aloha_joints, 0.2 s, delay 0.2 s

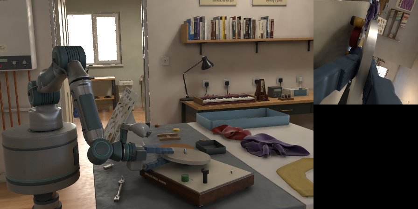R joints 65 62 87 98 75 -59, 530 -508 100, 97 17 -14, 14 3 99, 12. Torso joints 152. Base. Camera 309 -1601 460, 16 97 -16, 99 -17 -3
[1.134, 1.075, 1.515, 1.718, 1.312, -1.032, 0.13, 0.152, 0.000, 0.000, 0.000]

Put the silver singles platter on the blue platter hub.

[1.138, 1.050, 1.536, 1.686, 1.256, -1.021, 0.25, 0.152, 0.000, 0.000, 0.000]
